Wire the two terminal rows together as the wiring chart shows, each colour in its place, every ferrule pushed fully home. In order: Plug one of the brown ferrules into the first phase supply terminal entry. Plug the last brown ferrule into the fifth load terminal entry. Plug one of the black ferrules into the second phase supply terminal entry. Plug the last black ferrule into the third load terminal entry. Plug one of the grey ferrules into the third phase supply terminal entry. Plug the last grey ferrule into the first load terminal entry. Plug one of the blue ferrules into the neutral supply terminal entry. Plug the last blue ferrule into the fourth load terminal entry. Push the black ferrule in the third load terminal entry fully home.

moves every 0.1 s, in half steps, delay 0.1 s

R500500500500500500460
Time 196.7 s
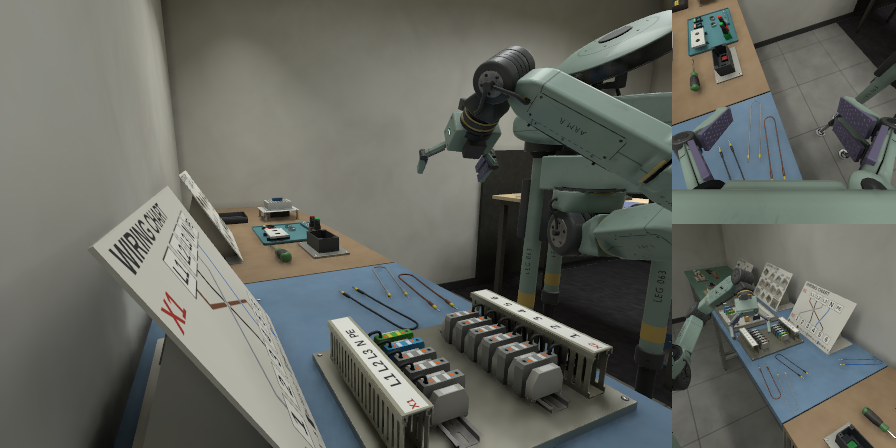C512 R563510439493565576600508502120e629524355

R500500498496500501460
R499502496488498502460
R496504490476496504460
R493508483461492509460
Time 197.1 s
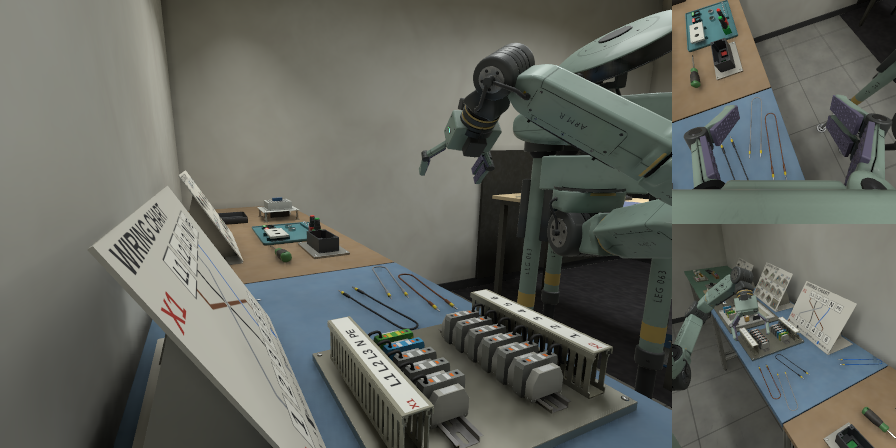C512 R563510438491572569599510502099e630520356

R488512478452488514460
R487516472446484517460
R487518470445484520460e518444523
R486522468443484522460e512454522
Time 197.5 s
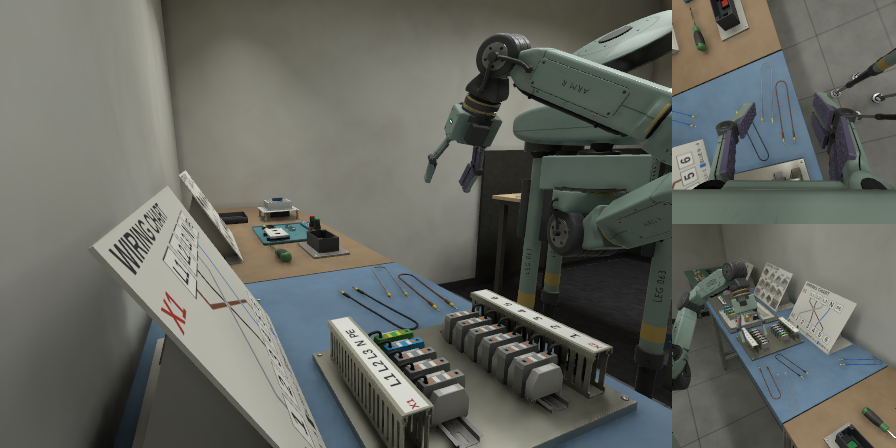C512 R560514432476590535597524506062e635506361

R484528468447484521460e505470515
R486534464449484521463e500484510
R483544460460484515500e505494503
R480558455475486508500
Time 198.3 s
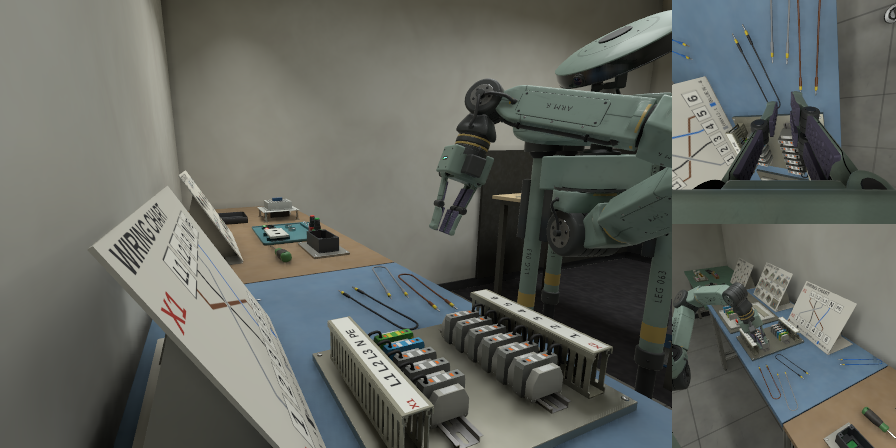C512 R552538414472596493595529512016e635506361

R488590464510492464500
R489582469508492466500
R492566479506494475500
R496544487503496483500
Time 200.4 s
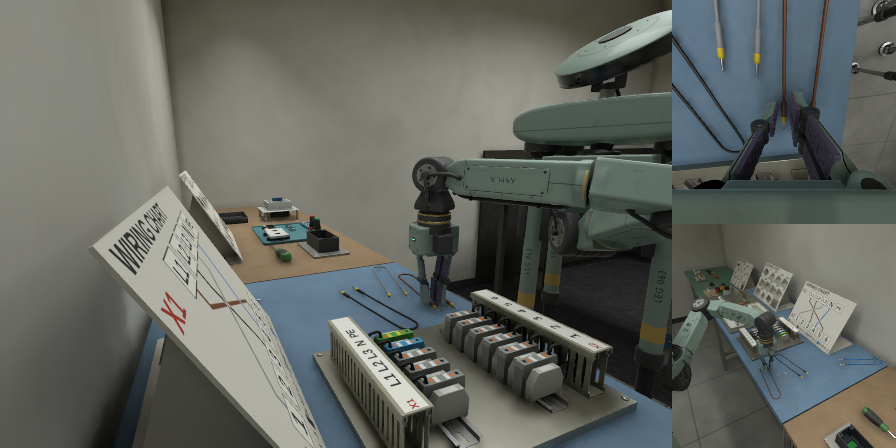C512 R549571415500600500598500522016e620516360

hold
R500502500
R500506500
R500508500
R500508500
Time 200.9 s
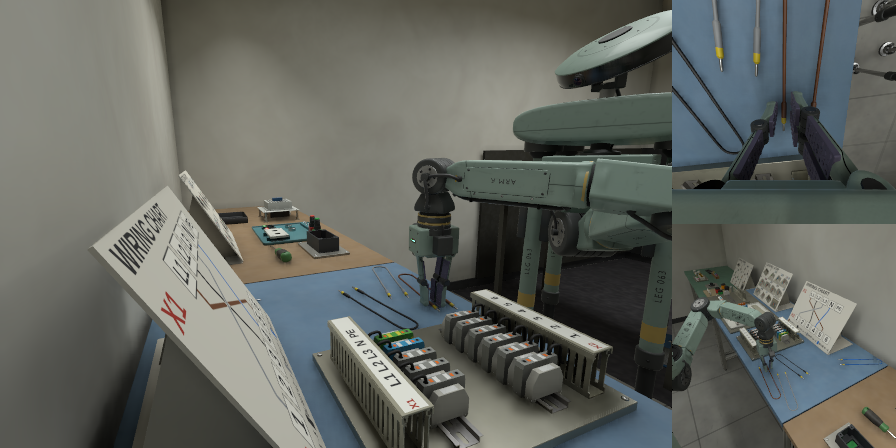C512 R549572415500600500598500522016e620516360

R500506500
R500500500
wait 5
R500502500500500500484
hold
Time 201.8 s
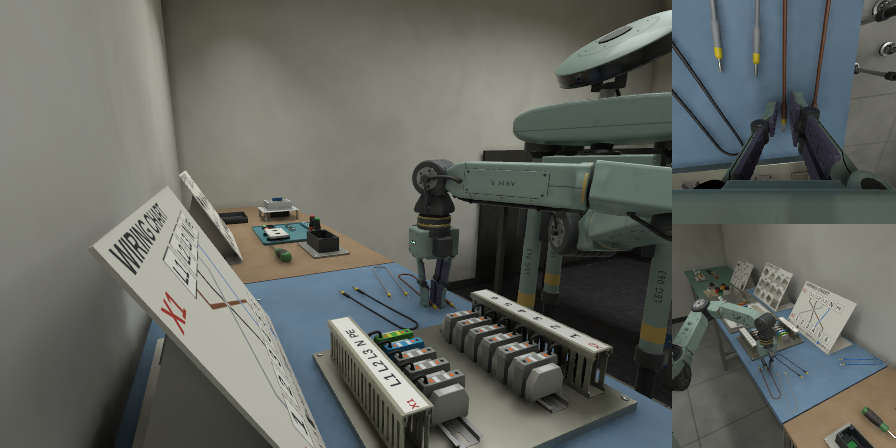C512 R549572415500600500598500522016e620517360

hold
hold
hold
hold
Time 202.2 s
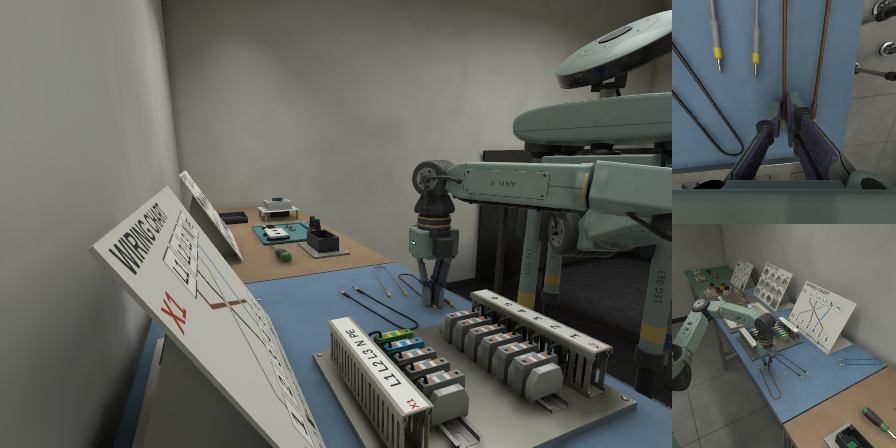C512 R549572415500600500598500522006e620517360

hold
R500490500
R500478500
R498458500501496504500
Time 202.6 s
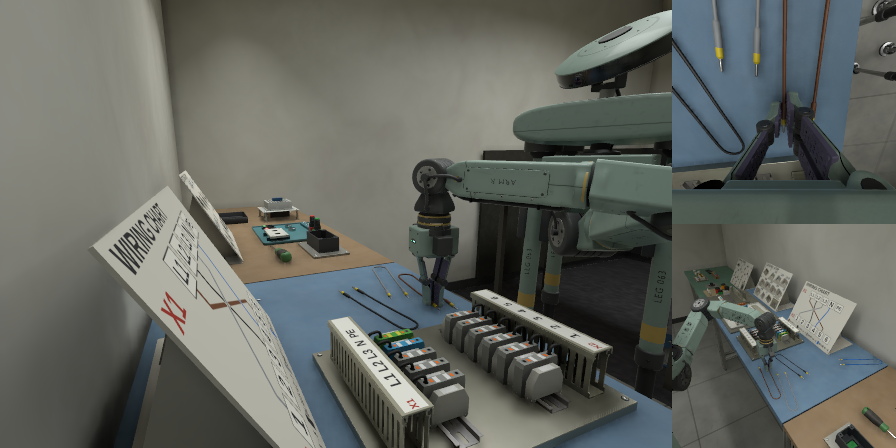C512 R549570415500600500598500522006e620516360

R494440499502490510500
R489420498503484516500
R487406498504480522500
R486400498507476527500e522498496
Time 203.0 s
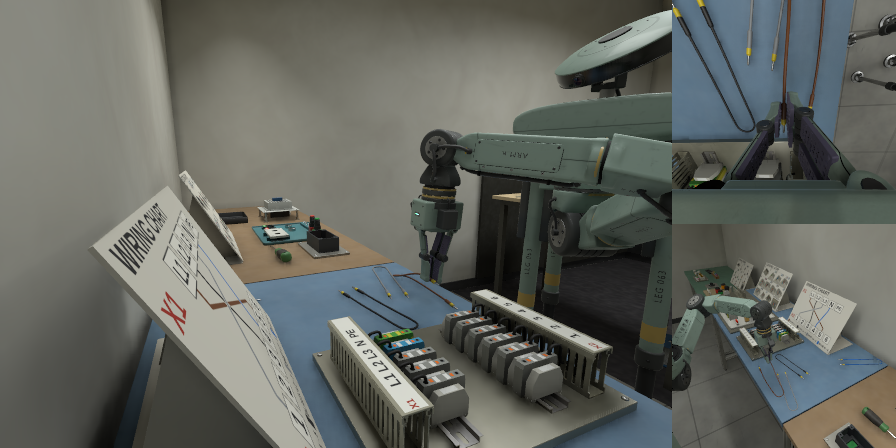C512 R547553415488599501594511532006e625509361

R484398499509472531500e521504494
R481396497512470533500e528490499
R477398498511470531500e523482504
R467404496513472528500e496500501
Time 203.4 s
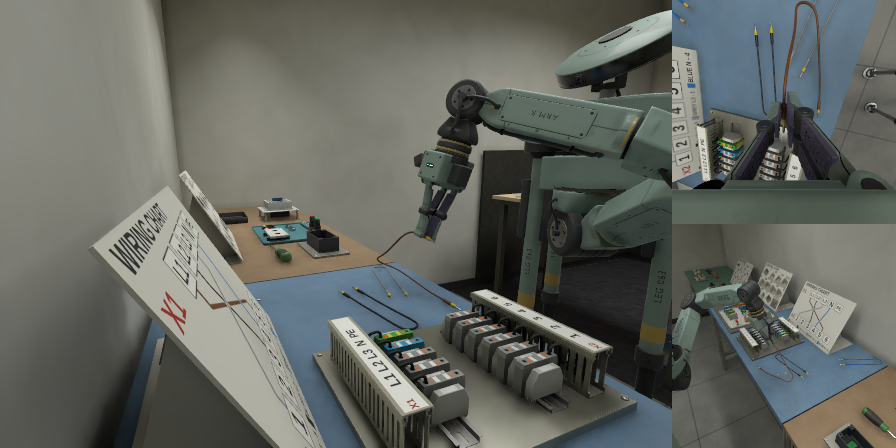C512 R543530414465594504580528553006e630508361

R456412491515472528500e484502501
R441418490517472526500e481488509
R431426489516474522500e464492512
R421430489516474520500e445502513
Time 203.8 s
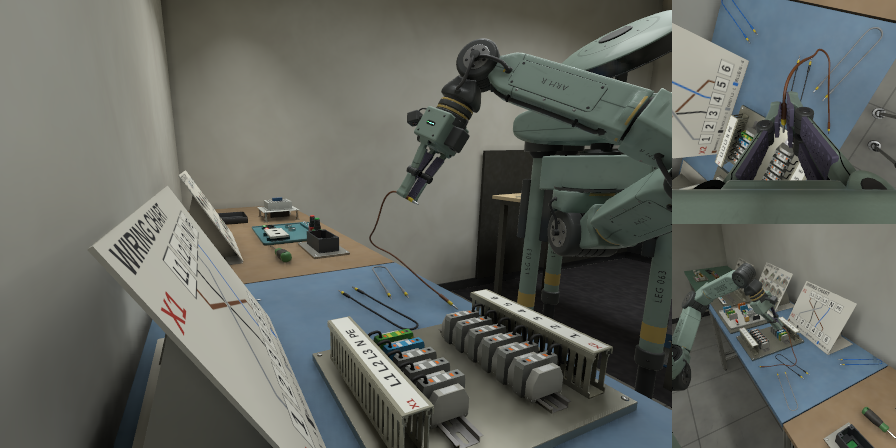C512 R531512412448585505562533571006e625507363

R416434486517476519500e450494517
R416434486517476519500e446498517
R424440483517478519500e446508515
R438462472517480517500e466514506
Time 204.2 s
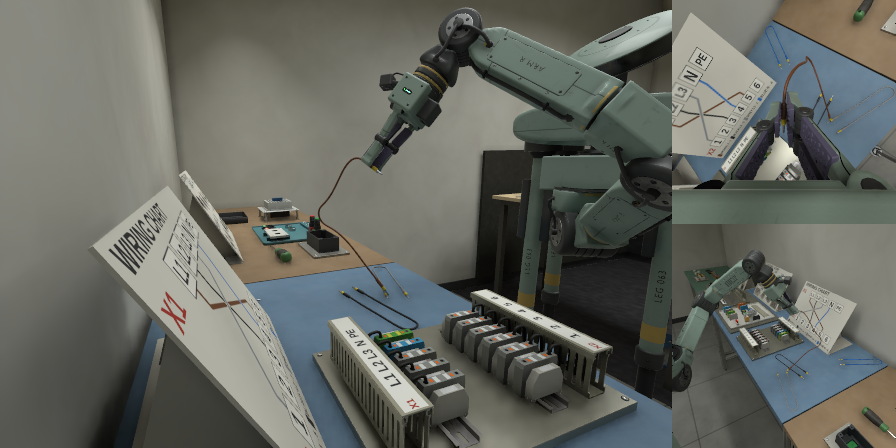C512 R514498409436577506544529585006e612506367

R459484460516482513500
R487508447514484512500
R507532436514486510500
R522548429511490506500
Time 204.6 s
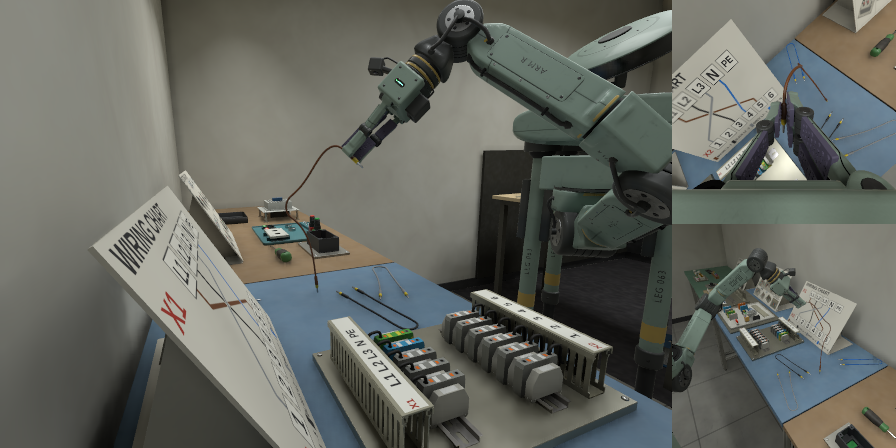C512 R509499398429570506530523593006e615513363

R530558424511490504500
R534558423511492504500e567556466
R534558423511492502500e566560470
R535560421509490503500
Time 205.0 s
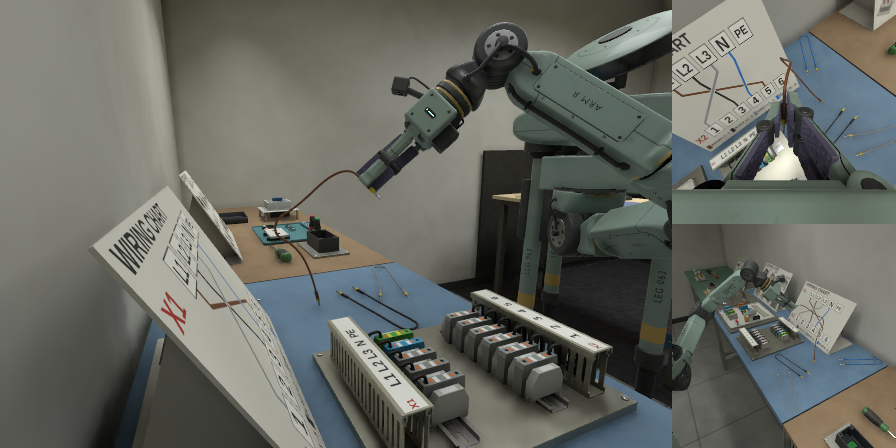C512 R516511381426567507523516596006e629526355

R534560423509490503500
R534560423511492504500
R534562423511492504500
R532564426509492505500
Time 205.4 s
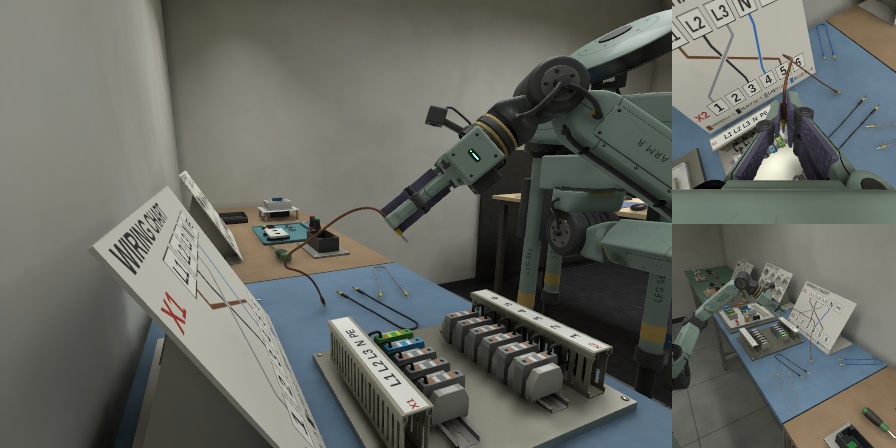C512 R524525364424564507516509598006e641541352

R530564428509494505500
R530564428509494505500
R529564430509494505500
R522560437507494505500
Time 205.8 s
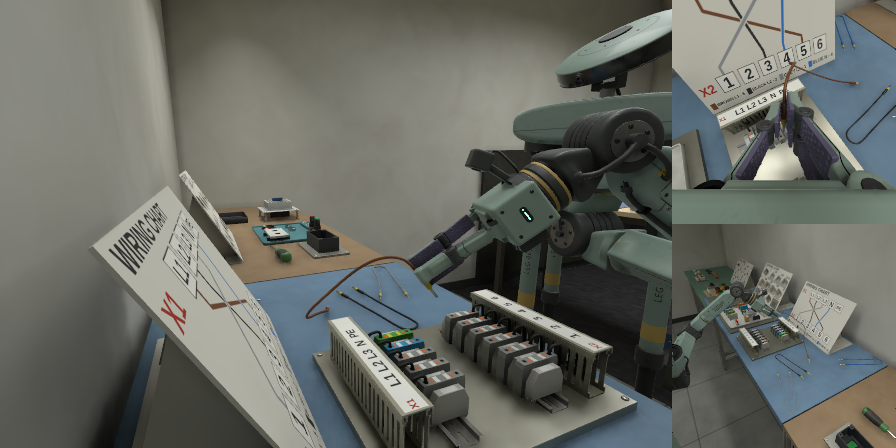C512 R531539349421561508512503599006e651556352

R515554445505494505500
R505544457503496504500
R499534468502498502500
R497520480
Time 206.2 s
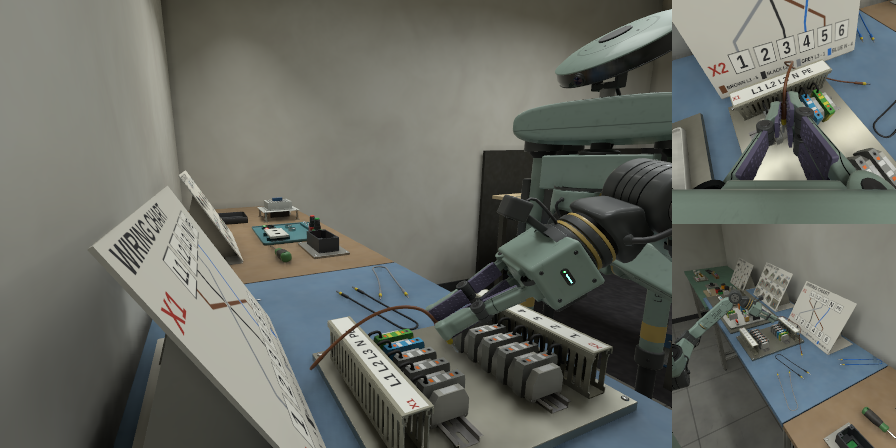C512 R532549339419558507509500600006e654565354

R496512490
R497504496
hold
R500500500500500502500
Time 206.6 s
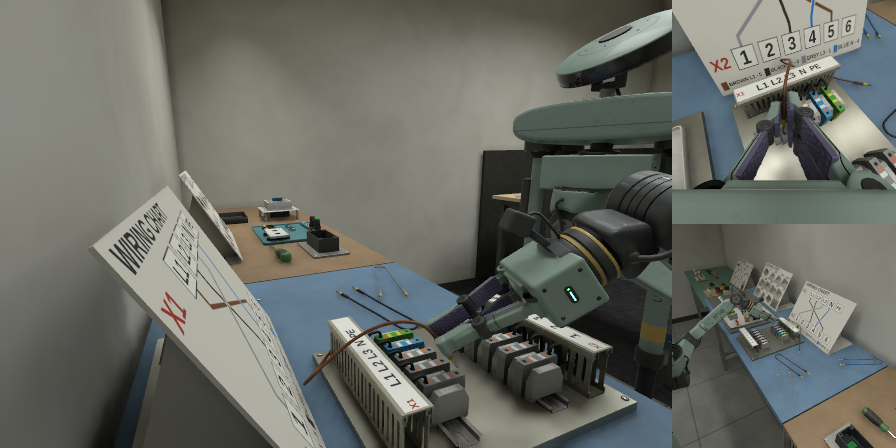C512 R532550337419558507509500600006e653565354

hold
hold
R500506502
R499512504
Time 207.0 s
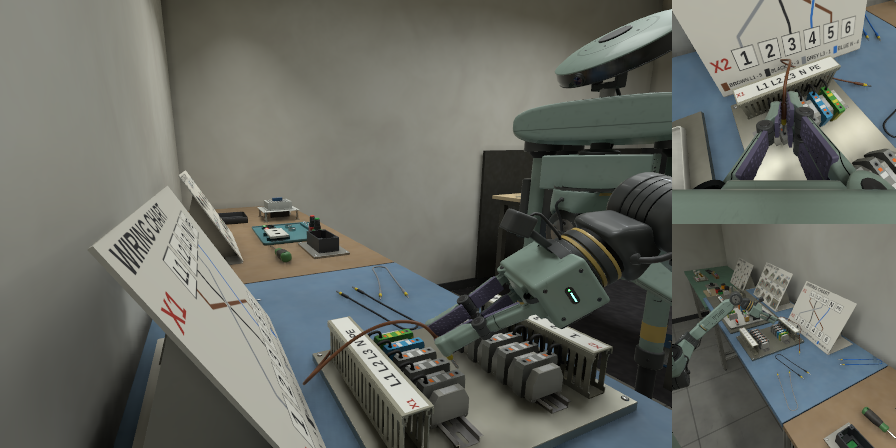C512 R532551338418557507509500600006e654566355

R498514502
R500514500
R500510500
R500508500
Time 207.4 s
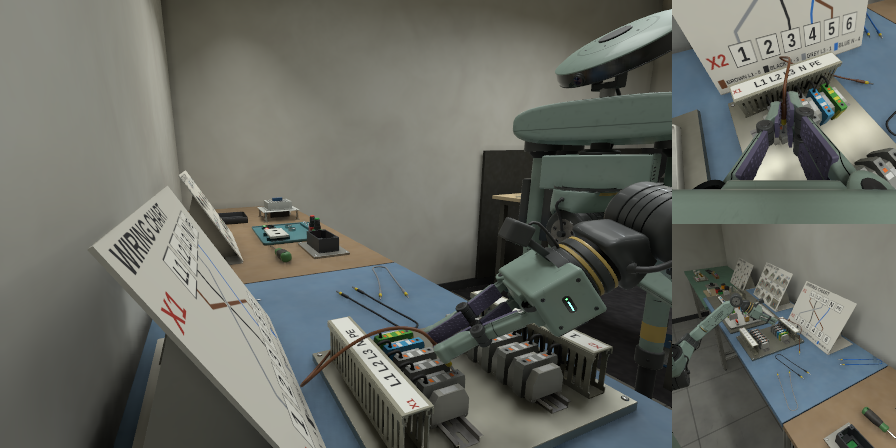C512 R532553338418557507509500600006e654568355

R504508499
R508508499
R510506498
R514504498
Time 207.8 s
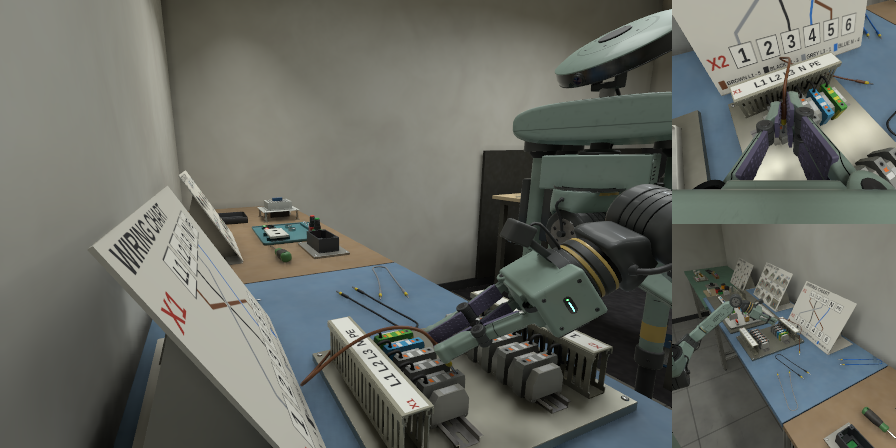C512 R532553338417556507509501600006e655569355

R516504497
R516504497
R516504499
R514506500
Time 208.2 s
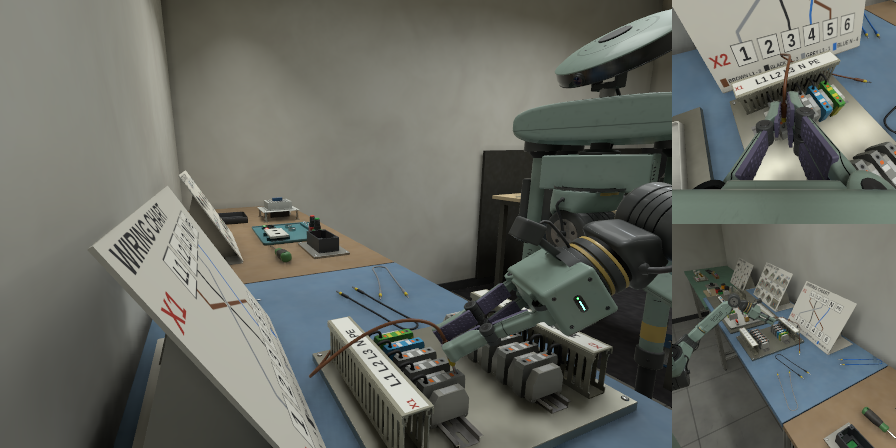C512 R535552338417556507509500600007e657569356

R510506498
hold
hold
R506506499
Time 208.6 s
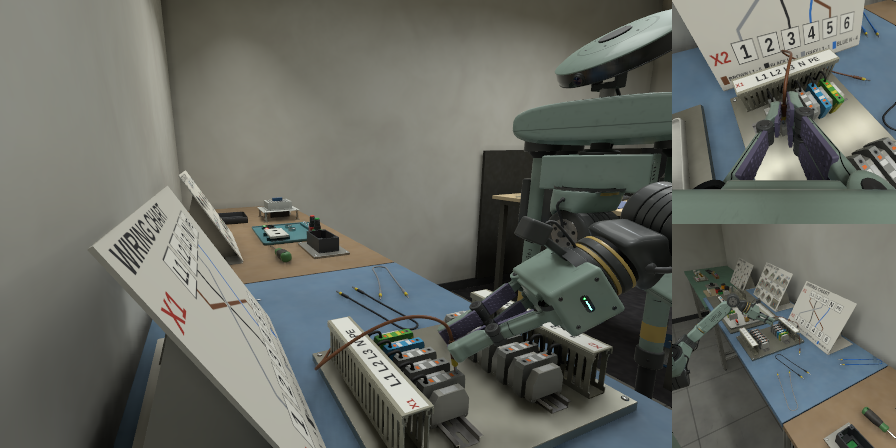C512 R535552337418556507509500600006e657569356

hold
R506510499
R504514499
R504516499
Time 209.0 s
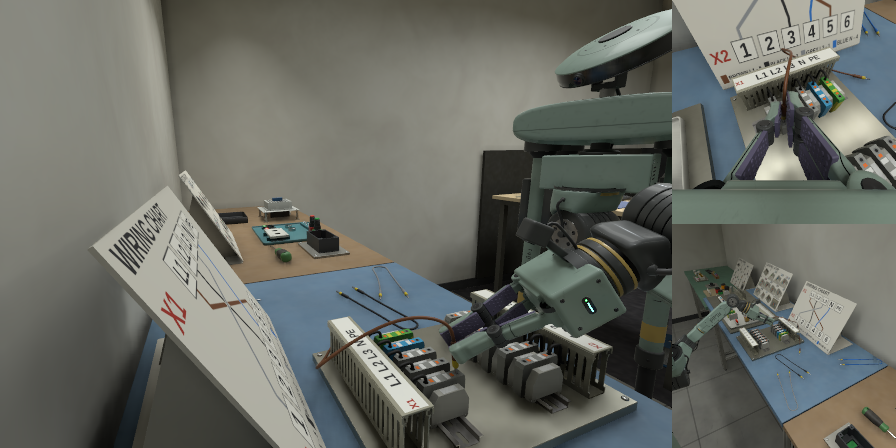C512 R536553337417556507509500600006e658570356

R502522500
R502526500
R500528500
R500526500e496512503
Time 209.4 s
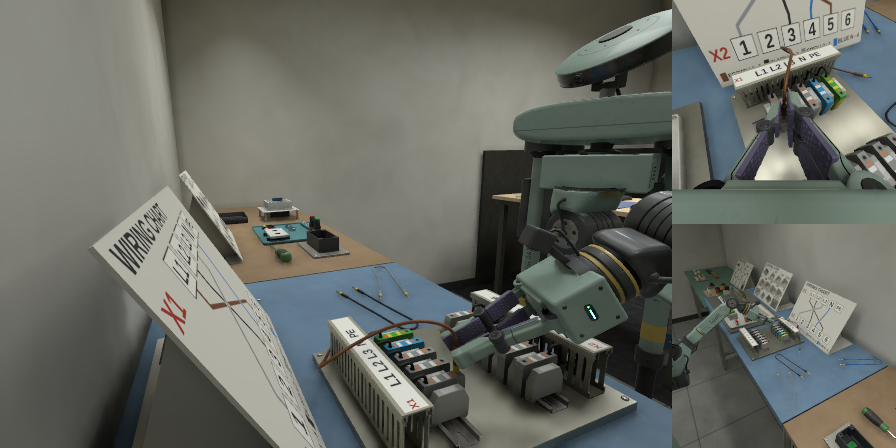C512 R536555337417555507509501600006e658571357

R500526500
R498528500
R498530500
hold
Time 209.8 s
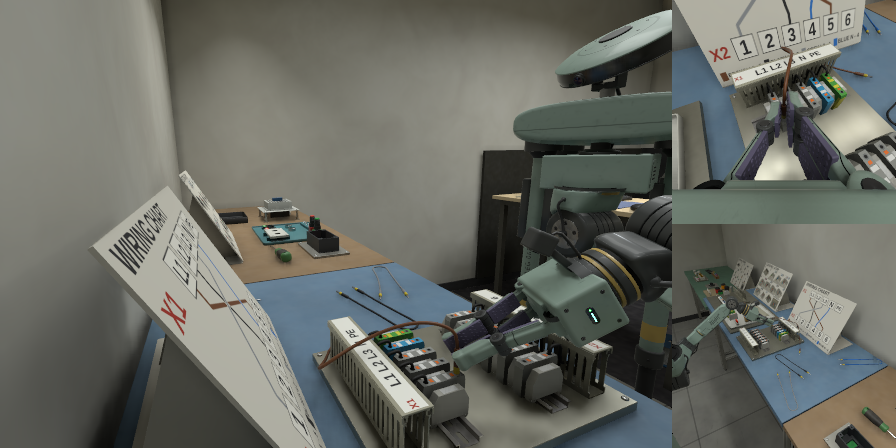C512 R537555337416554506508501600006e658573357

hold
hold
R496518501
R498508500
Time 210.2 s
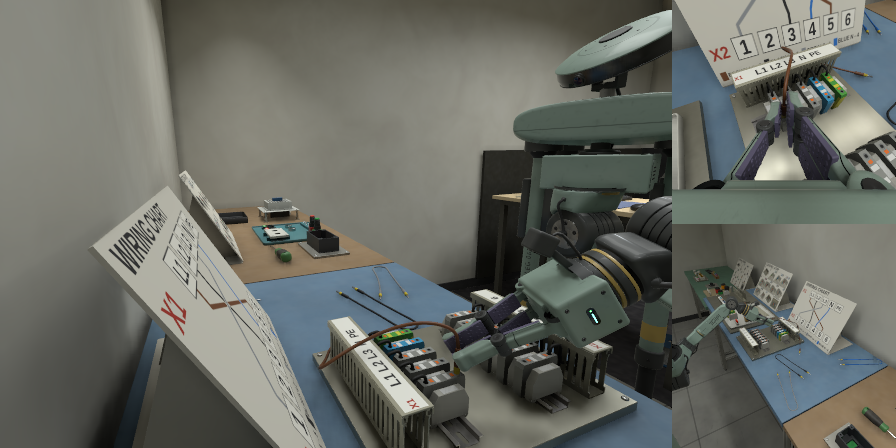C512 R537555337417555507508501600006e658573357

R498500500
R500496500
hold
R500496502
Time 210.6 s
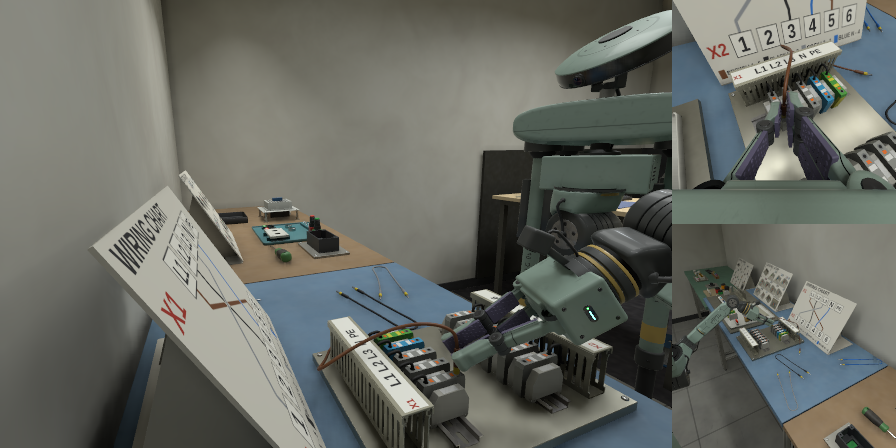C512 R536555337418557507509500600006e658571356

hold
hold
R500500500
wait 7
R500500500500500500514
R500500500500500500510
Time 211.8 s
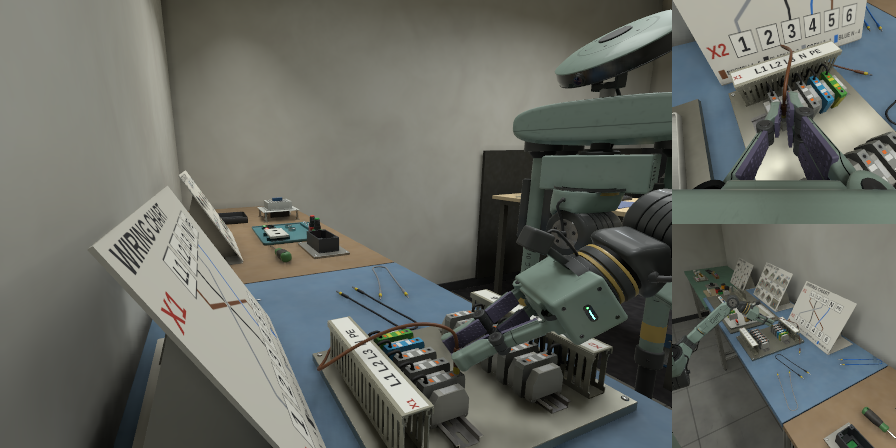C512 R536555337418557507509500600006e658571356

hold
hold
hold
hold
R506492499
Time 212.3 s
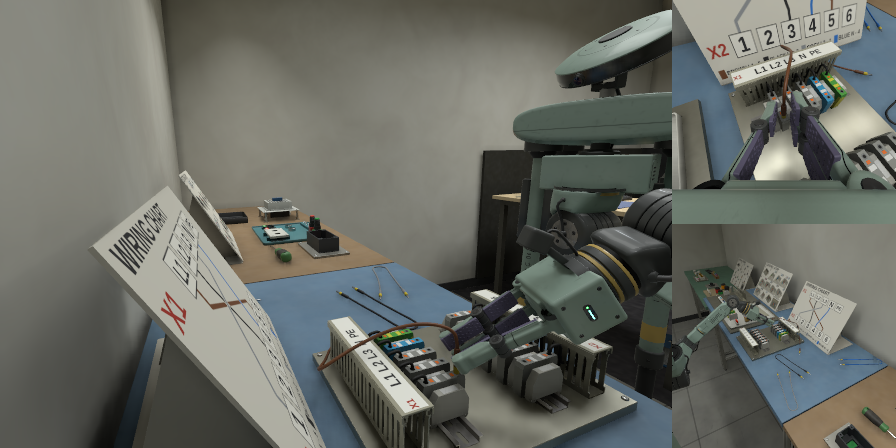C512 R536555337418557507509500600016e658571356

R514480500
R524460500500500498500
R530442499499500496500
R523434506500494490500
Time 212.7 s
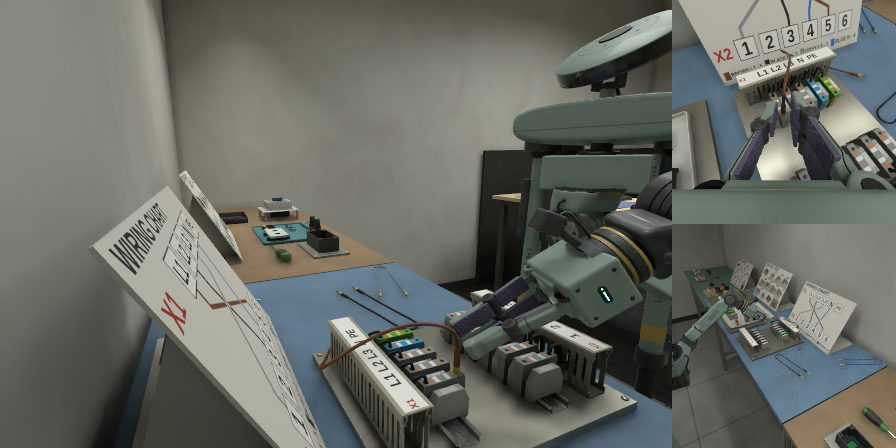C512 R541547337419558507509500600016e660565355

R510438521499488484500
R483460543498476478500
R460480562498464474500
R446494574495456472500
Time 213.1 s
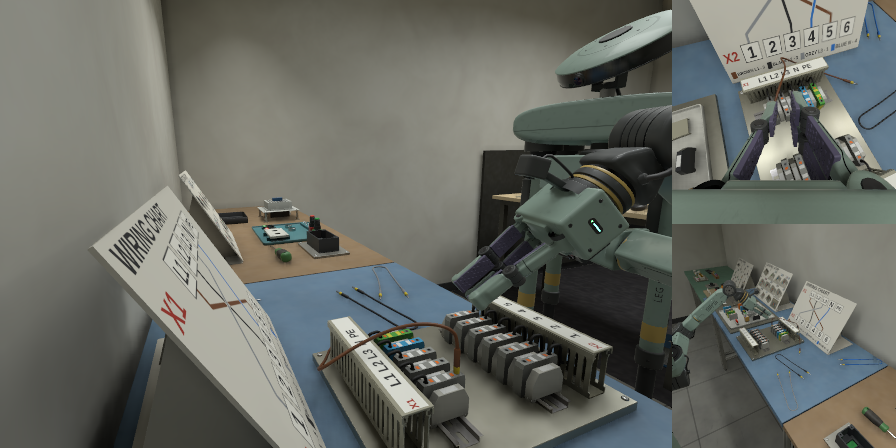C512 R538537346429570493491501600016e656546352

R442504577494452477500e425398501
R440510579500450486500e410416507
R441514581505450493500e403430514
R443520581514454498500e403454516
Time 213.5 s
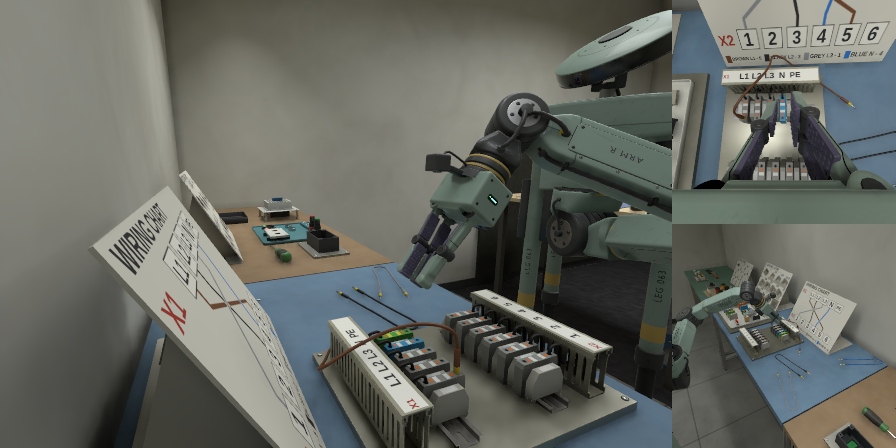C512 R526539363446578470456505590016e637527354

R442524579523456502500
R447528570530458497500
R454532565535460490500
R460536562538462483500
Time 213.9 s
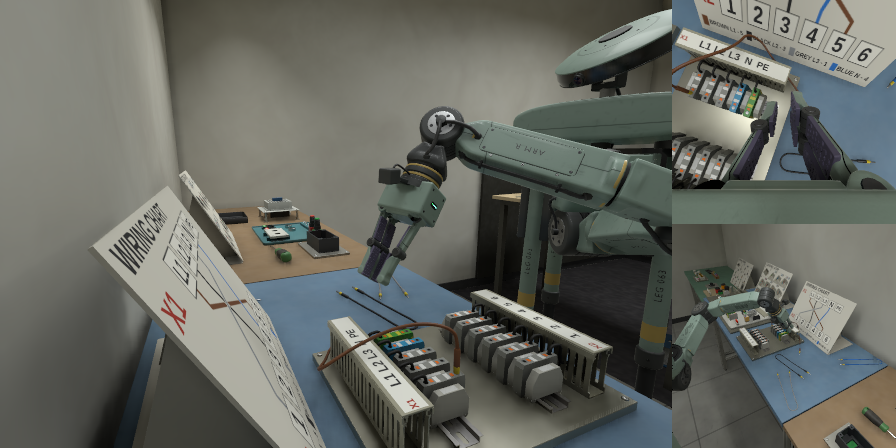C512 R514545378459586471430490571016e616522359

R465540555539462477500
R468542548536462474500
R471546544534462472500e428492541
R478546536528464471500e442494538
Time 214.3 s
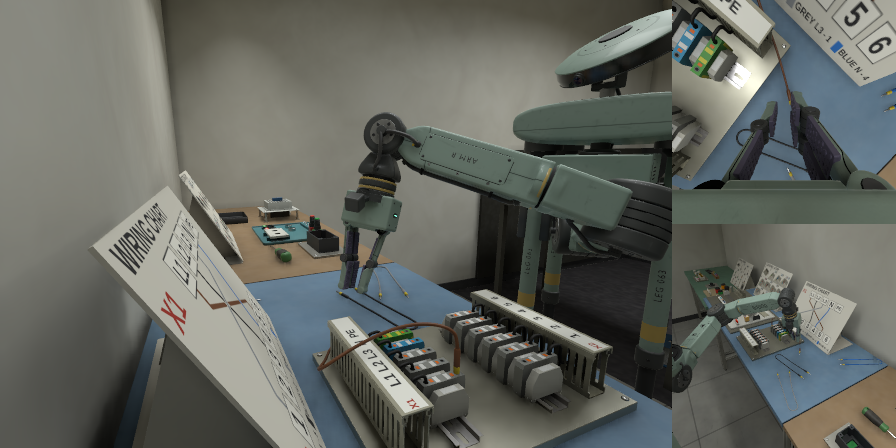C512 R507555389483598488411490544016e598522367

R483542529524466474500e449500535
R489534520517476481500e464496526
R493520509510484488500e481492517
R499508504
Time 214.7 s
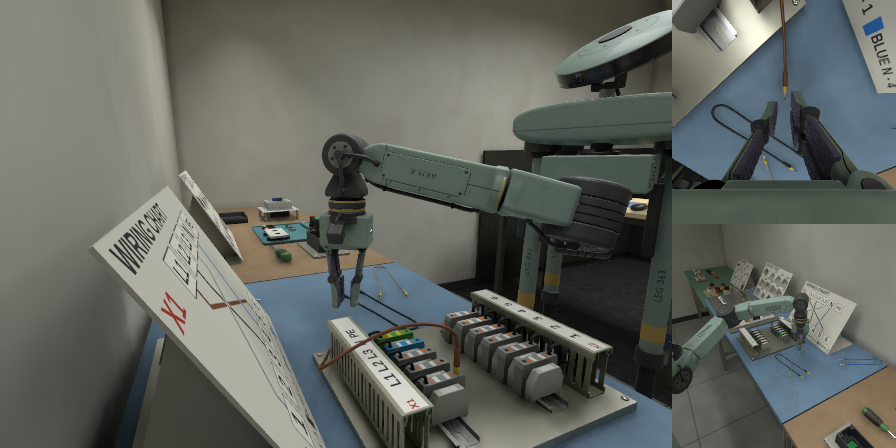C512 R504562394500600500403500525016e590521373

hold
R500500500500500500500
hold
hold
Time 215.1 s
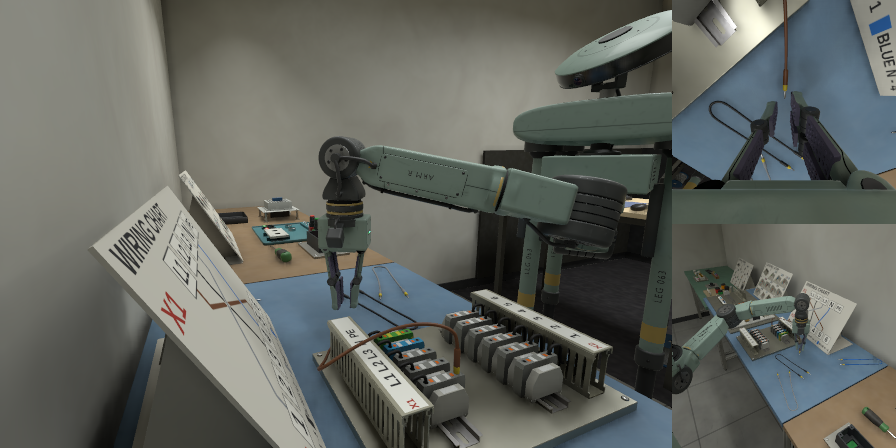C512 R504562394500600500403500524016e589521373

R499506492
R495514485500502500500
R492524475
R489532471500504500500
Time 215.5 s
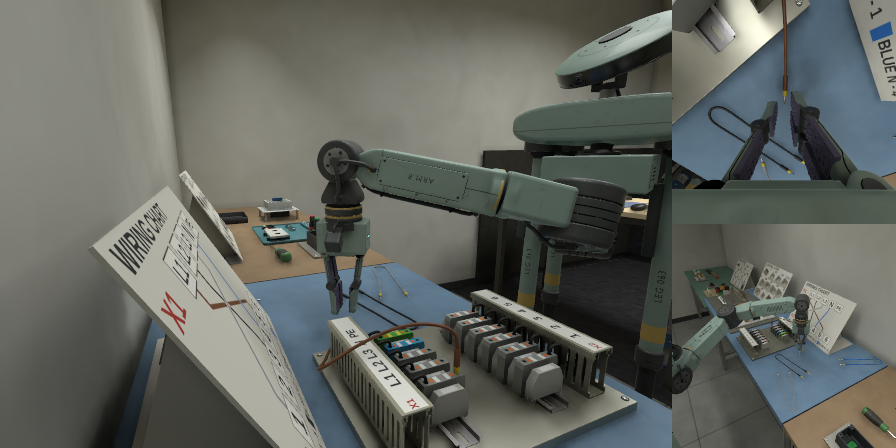C512 R503565391500600500403500525016e589523373

R491534471500504500500
R492530477
R495524485
R499514494
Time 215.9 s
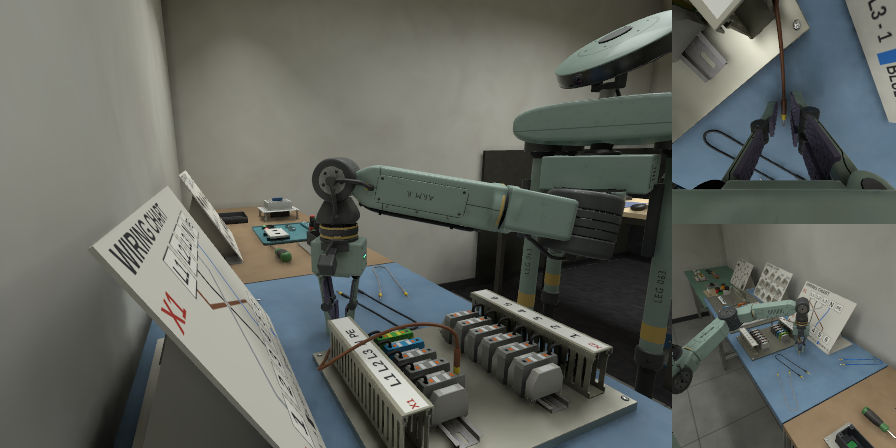C512 R501571386501600500404500527016e589526372

R500506498
hold
hold
R500500500500502500484
hold
